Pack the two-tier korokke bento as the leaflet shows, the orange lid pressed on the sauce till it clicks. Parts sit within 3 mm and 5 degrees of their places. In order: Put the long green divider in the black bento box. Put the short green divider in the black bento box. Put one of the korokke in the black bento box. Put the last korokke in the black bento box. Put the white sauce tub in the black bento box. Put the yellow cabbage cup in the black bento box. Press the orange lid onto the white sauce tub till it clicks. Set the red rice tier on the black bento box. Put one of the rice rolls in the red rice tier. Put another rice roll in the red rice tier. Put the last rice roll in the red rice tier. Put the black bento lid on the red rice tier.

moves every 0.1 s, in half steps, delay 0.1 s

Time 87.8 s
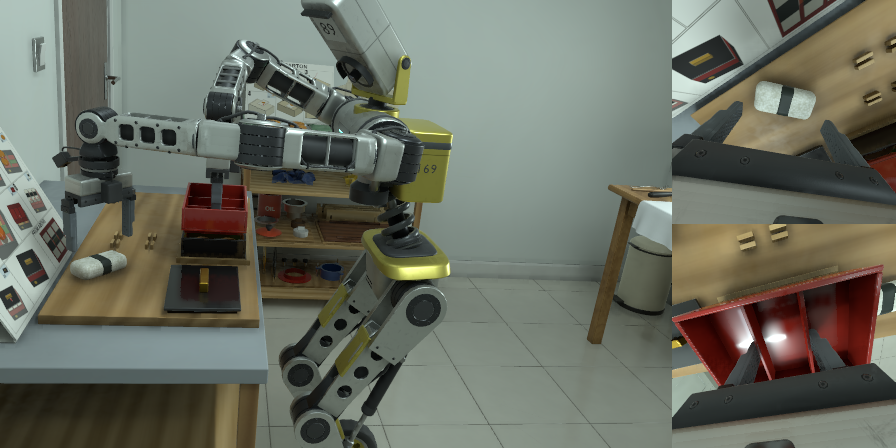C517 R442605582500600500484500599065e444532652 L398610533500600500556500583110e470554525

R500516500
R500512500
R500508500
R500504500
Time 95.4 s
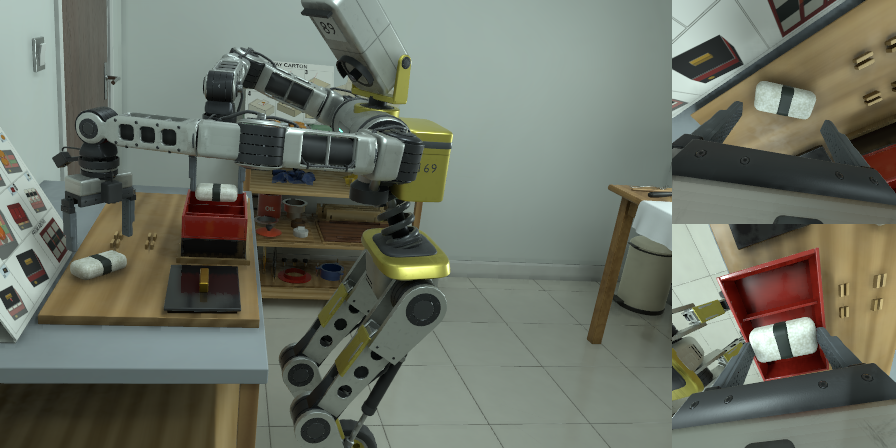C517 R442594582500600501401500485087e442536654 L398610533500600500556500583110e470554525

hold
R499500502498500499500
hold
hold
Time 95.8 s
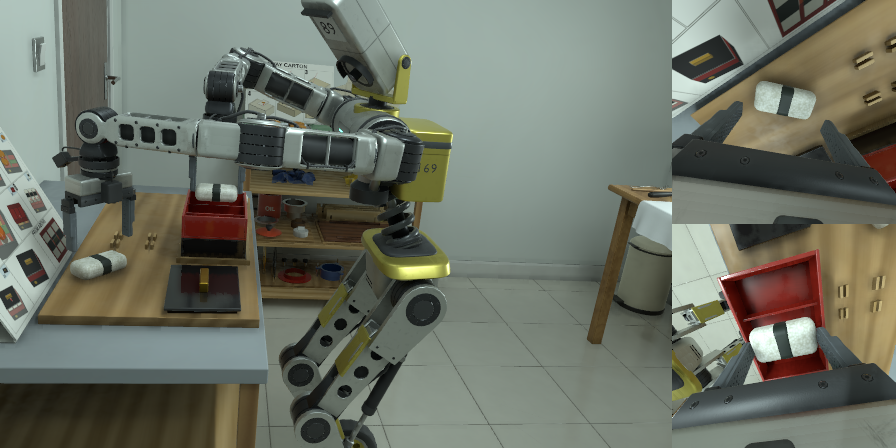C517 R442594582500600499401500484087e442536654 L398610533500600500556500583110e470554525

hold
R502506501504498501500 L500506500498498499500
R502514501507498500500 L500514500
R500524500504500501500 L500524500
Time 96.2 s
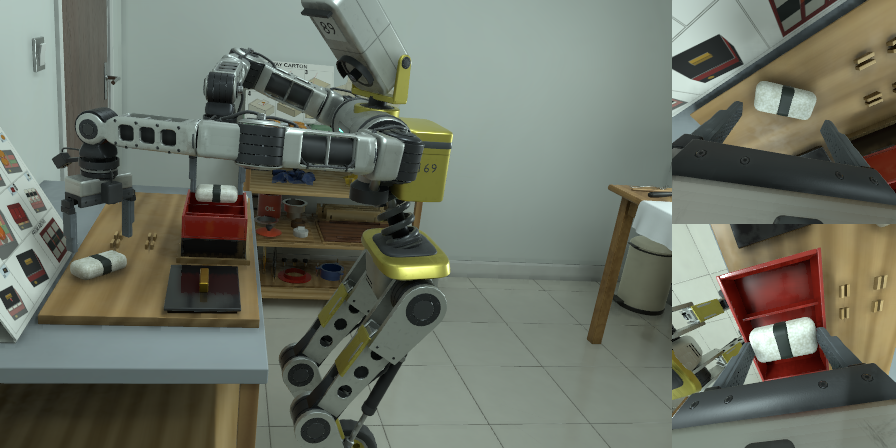C517 R442595582500600501401500484087e442536654 L398611533500600500555500583110e469554525

R500530500 L500528500
R500534500 L500530500
R500534500 L500530500
R500530500 L500528500
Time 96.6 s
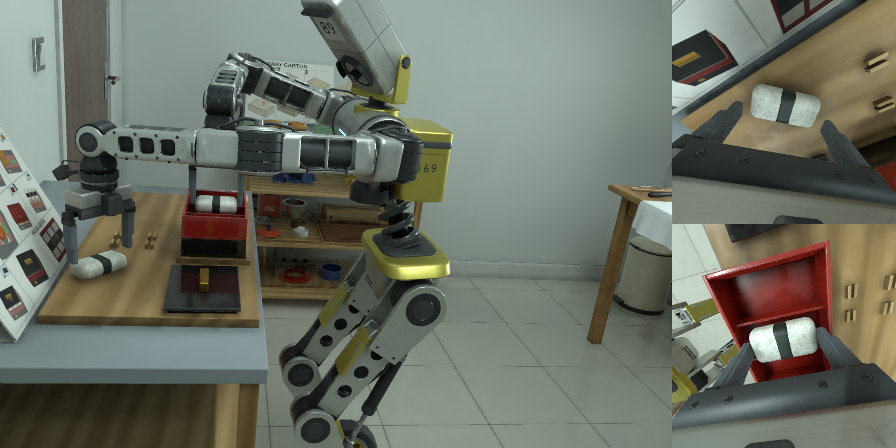C517 R442603582500600503401500484087e441540652 L398617533500600500555500583110e469558525

R500524500 L500524500
R500518500 L499516502
R500512500 L499510502499500502476
L500504500
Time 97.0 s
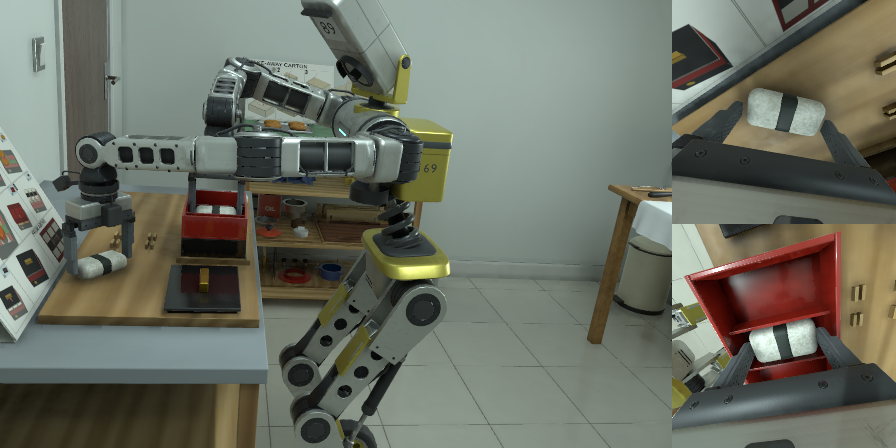C517 R442607582500600503401500484087e441542652 L398621533500600499555500583110e469559525

L501500498
hold
hold
L500500500
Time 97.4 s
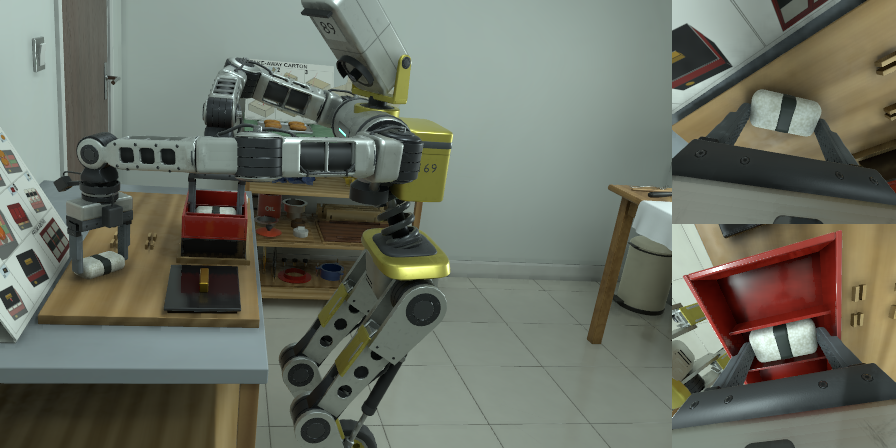C517 R442607582500600502401500484087e441542652 L398621533500600499555501583088e469559525

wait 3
R500500500500500500509 L500498500
R500494500 L502492501
R500480500 L507480504500504500500
R500464500 L513464509502508501500
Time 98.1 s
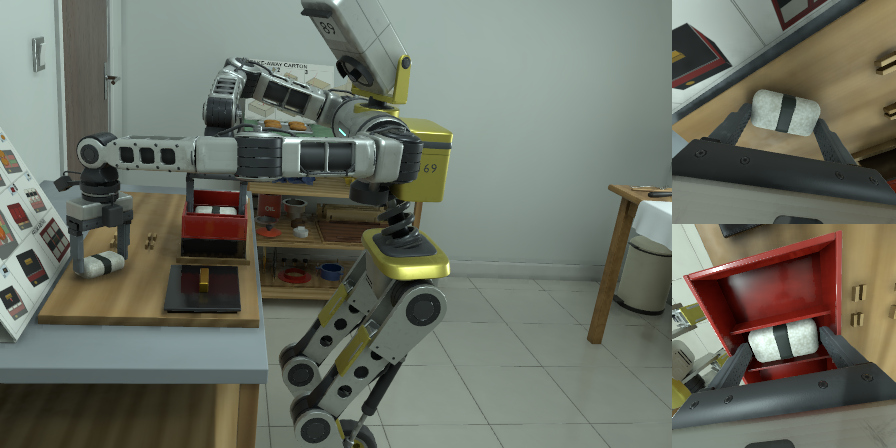C517 R442606582500600503401500484096e441541652 L398620533500600499555501583087e470558524

R501454503 L527446518502514501500
R501448510500500500514 L540432526501520498500
R500456526500498500500 L551422536501524498500
R498472544e500478543 L557420540500528500500
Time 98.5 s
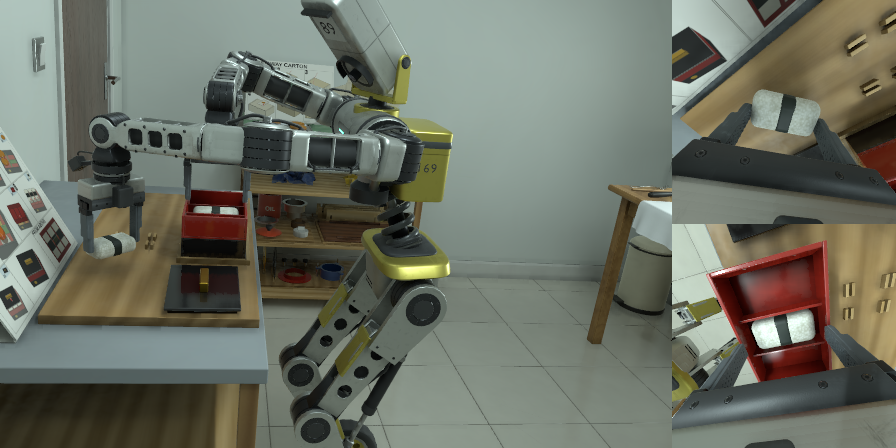C517 R442597583500600502401500484110e442537654 L403610537500600500563500577087e474553519

R495492566500496500500 L561428542500530500500e531458475
R494506582500494500500 L562440541501532498500
R493518594 L562460541499532497500
R493524598501496498500 L561478542500530500500
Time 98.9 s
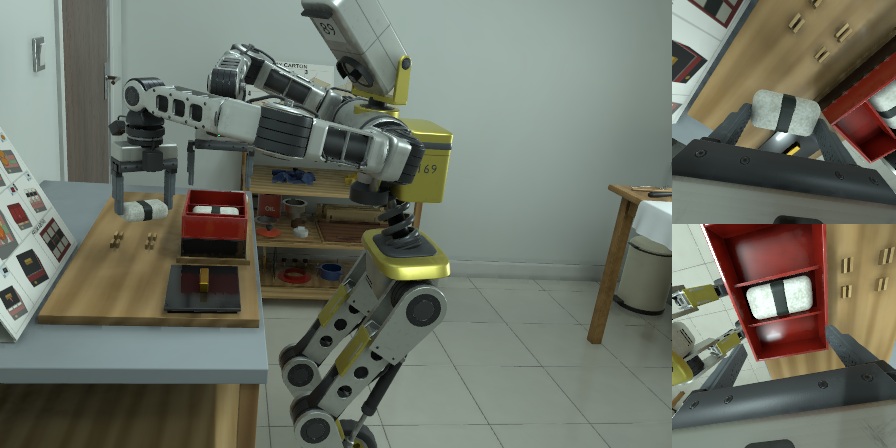C517 R441595599499600502402500480110e440535673 L418594547499600500581501559087e482544512

R494524601499494497500 L562494543501530498500
R494524601498494499500 L561502542501530498500
R494524601500494500500 L560506539501530498500
R494524601500494500500e530518596 L559506538500530500500
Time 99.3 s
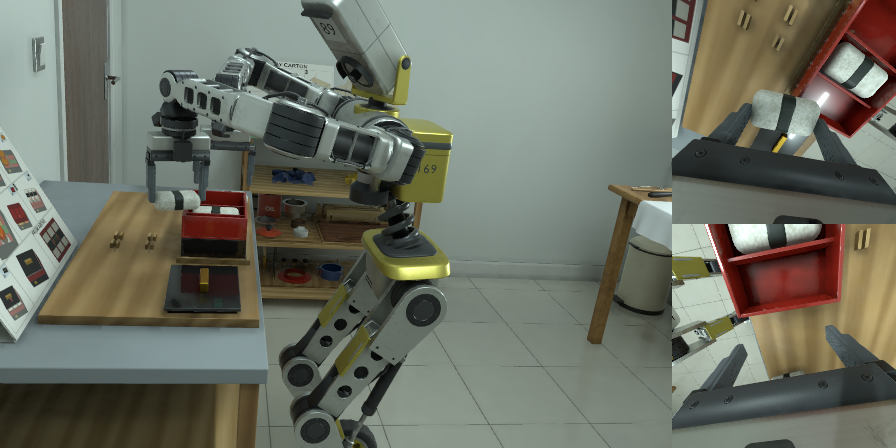C517 R439600621500600501403500476110e442540695 L431593556499600500592501539087e486544508

R494522601500494500500e538518595 L552506534500526500500
R494522601500494500500e545524592 L544504531501522498500
R494522597e549530585 L535502523501516498500
R495522592501496498500e553528576 L525502516501512498500
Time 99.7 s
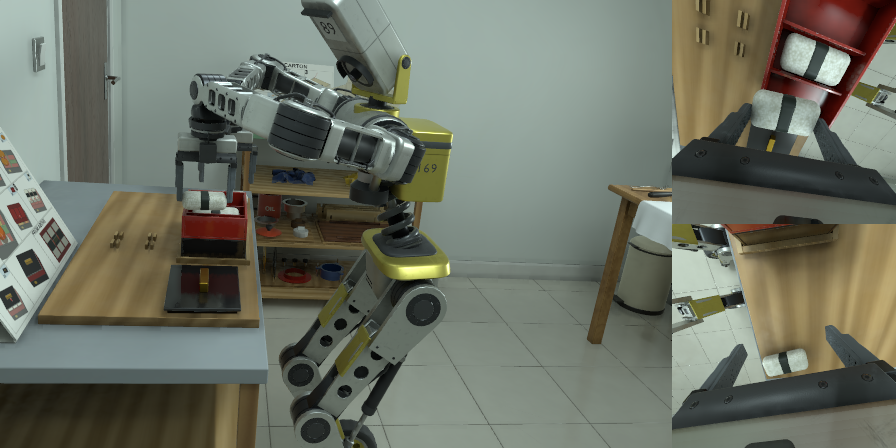C517 R438605643500600500404500472110e452545716 L442594563499600500598501521087e487543507

R493520579 L515502510500508500500
R494514563500496500500 L507500507500504500500
R498510544 L503500502
R500506526 L502500501
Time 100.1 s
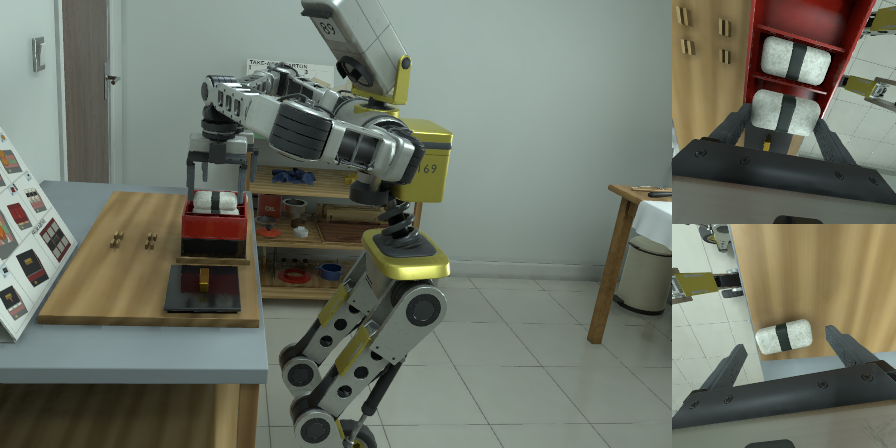C517 R436609658500600500405500470110e460550726 L445594565499600500599501517087e487543507

R500504512
hold
R500500500
hold
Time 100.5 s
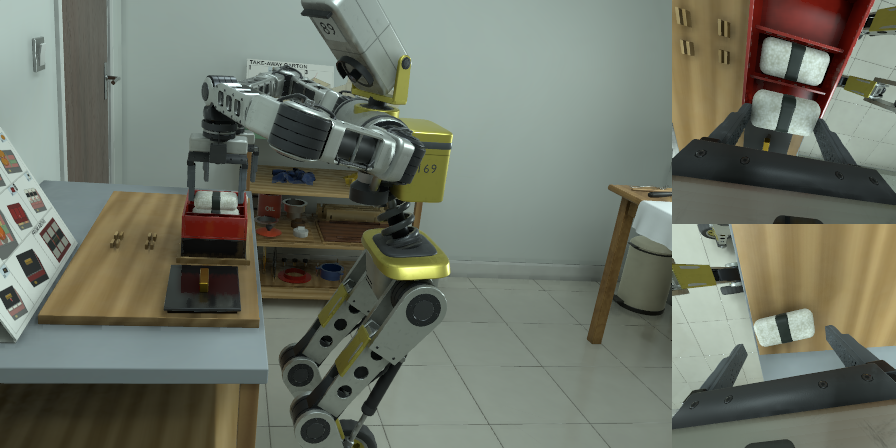C517 R436610661500600500405500469110e463551728 L445594565500600500599500517087e487544507

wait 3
R500506500 L500506500
R497514501 L500514500500502500500
R499522502500498500500 L498524499
R500528500 L500528500
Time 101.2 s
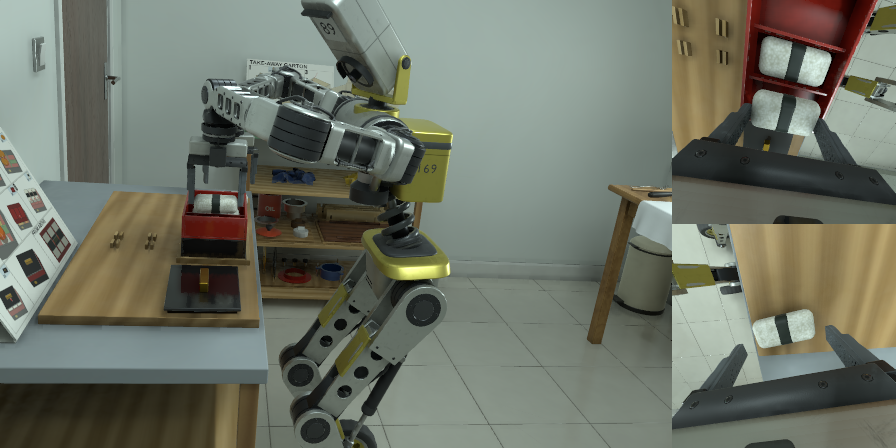C517 R436613661500600500405500469110e462552728 L445597565500600500599500516087e487545507

R501530498 L500532500
R500530500 L500534500
R500528500 L500530500e497508501
R500524500 L500524500e499500502
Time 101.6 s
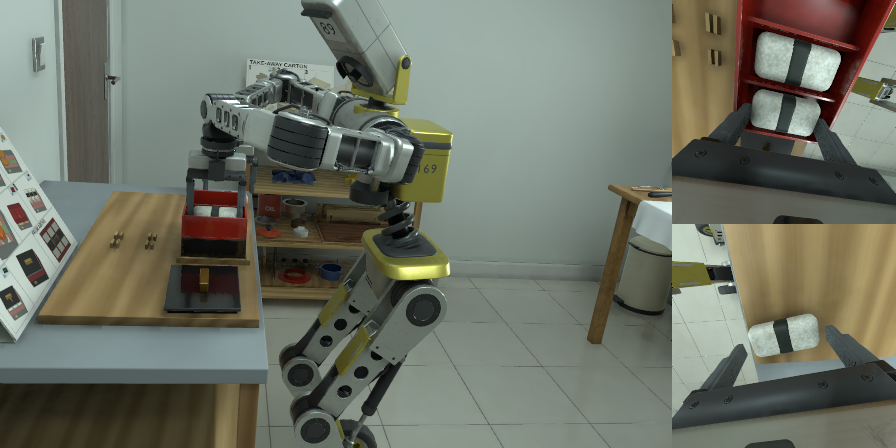C517 R436618661500600500405500469110e462554728 L445604565500600500599500516087e487548506

R500516500 L500516500e499500502
R500510500500500500476 L500510500e497508501
Le497508501
R500498500
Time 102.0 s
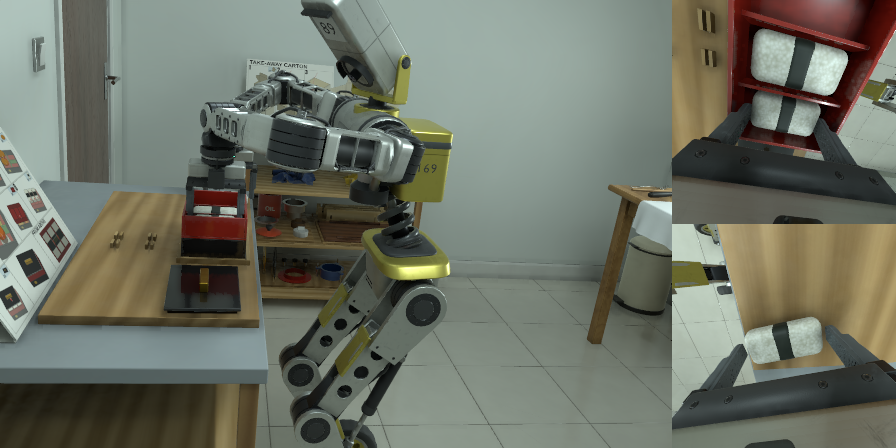C517 R436622661500600500405500469097e461555728 L445607565500600500599500516087e486549506

hold
hold
hold
hold
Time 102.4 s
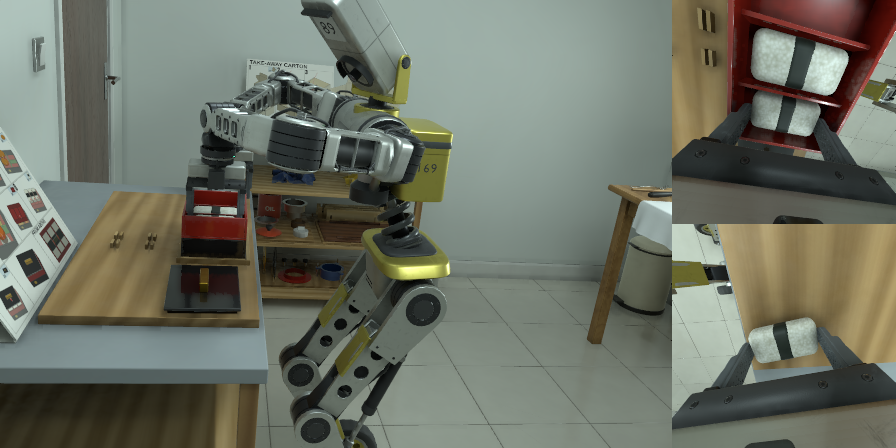C517 R436621661500600500405500469088e461555728 L445607565500600500599500516087e486549506

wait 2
R500498500 L500498500500500500510
R500492500 L500492500
R500478500 L500480500
R500464500 L500472500
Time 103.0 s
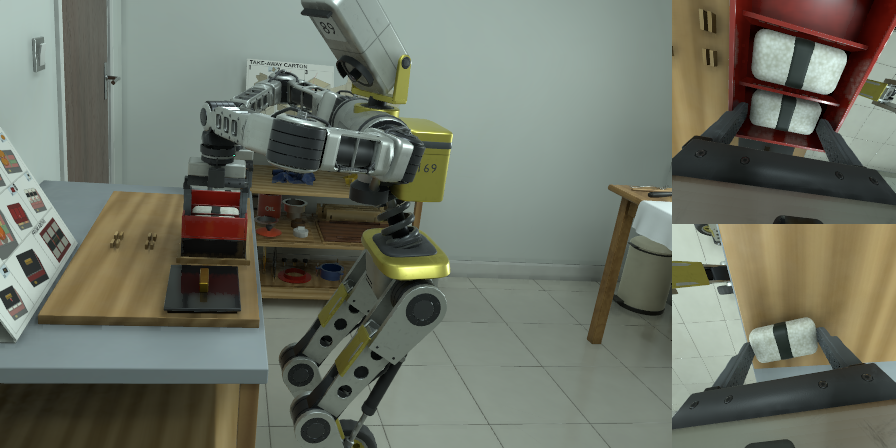C517 R436620661500600500405500469087e461554728 L445606565500600500599500516097e486549506

R501446496 L500466500
R499432490500502500500 L501464498
R500422474e487462480 L500472488
R502422453500504500500e474452464 L502486475498500499460
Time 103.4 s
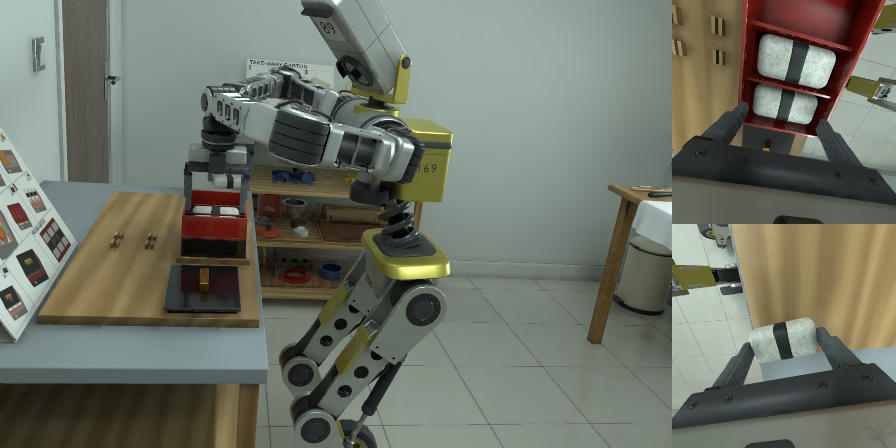C517 R436605659500600500405500470087e461549726 L445598564499600500599501516097e488545506

R503432430502504501500 L505502453500498500460
R505446412500506500500 L506512432500498500460
R505466401500508500500 L507524413501498498472e554518461
R504484395500508500500 L509530403e561522461
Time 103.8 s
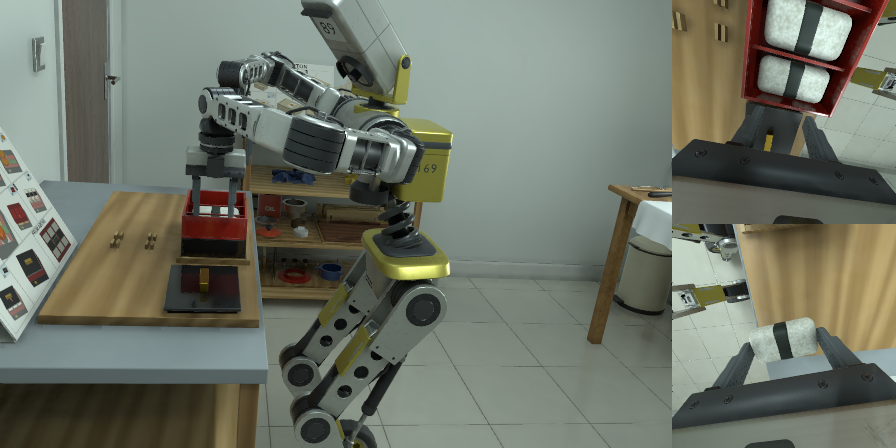C517 R437594643500600500404500473087e454541716 L446599553500600500599500517041e493547501

R504496395500506500500 L508534400e565524463
R506502396498506499500 L509534406499498502500
R505504398498508499500 L506528418
R504504402499506502500e479486405 L505524434
